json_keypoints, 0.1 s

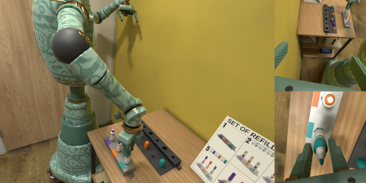R 255 -541 108, 1 0 -100, 70 71 0, 29. L 361 243 564, 16 -75 -64, -98 -18 -3, 110. Base. Camera 121 -985 636, 26 85 -46, 97 -23 12
{"right": {"points": [254.5, -541.4, 228.2, 237.9, -558.8, 108.0, 272.5, -523.6, 108.3]}, "left": {"points": [342.2, 332.7, 641.2, 297.6, 230.9, 562.0, 425.3, 254.9, 566.0]}, "base": [0.0, 0.0, 0.000]}

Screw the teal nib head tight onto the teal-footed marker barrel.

{"right": {"points": [255.3, -541.5, 227.5, 248.3, -565.1, 107.5, 262.4, -517.8, 107.5]}, "left": {"points": [342.3, 332.9, 641.1, 297.7, 231.0, 561.9, 425.4, 255.0, 565.9]}}
